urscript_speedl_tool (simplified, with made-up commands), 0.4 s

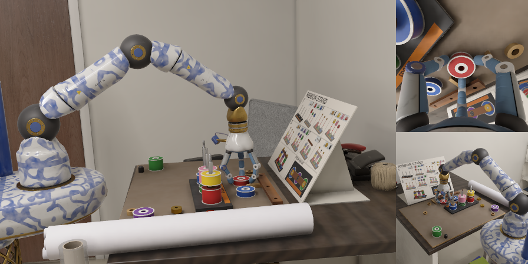R 115 419 1323, 3 100 1, 92 -3 38, 54, tips 0 -36 147, 29 17 147, -30 17 146. Base. Camera 449, -1 20 98, 100 5 0

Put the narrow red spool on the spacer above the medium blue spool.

speedl(in_tool([-0.001, -0.001, -0.001, 0.00, 0.00, 0.00]), a=5)
rq_move(191)
set_thumb([0.000, 0.024, -0.007])
set_index([-0.031, -0.018, -0.012])
set_middle([0.031, -0.016, -0.011])
set_base([0.000, 0.000, 0.000])
